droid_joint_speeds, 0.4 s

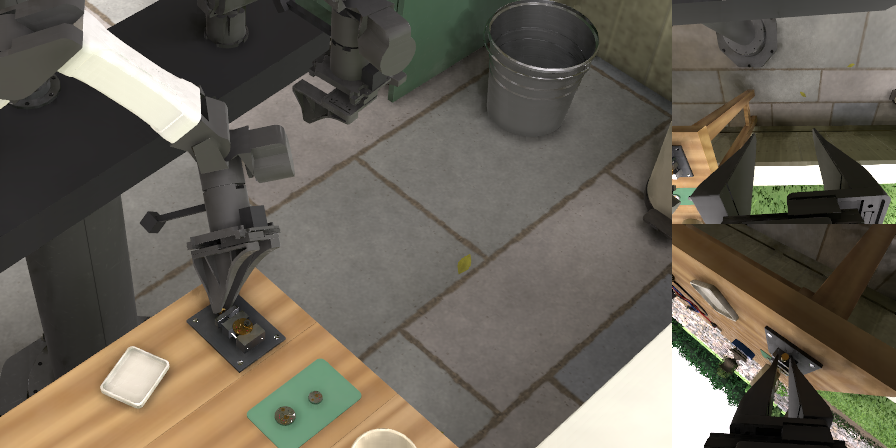R joints 50 43 92 32 142 33, 425 -56 22, 69 -41 -60, 5 85 -53, 15. L joints 10 9 107 63 91 12, 326 245 122, 2 1 -100, -3 100 1, 75. Camera 1106 -651 1195, -43 51 -75, 73 68 5

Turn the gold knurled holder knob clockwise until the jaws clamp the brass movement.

[0.07, 0.28, -0.38, 0.46, 0.24, 0.04, 0.80, 0.00, 0.00, 0.00, 0.00, 0.00, 0.00, 0.00]
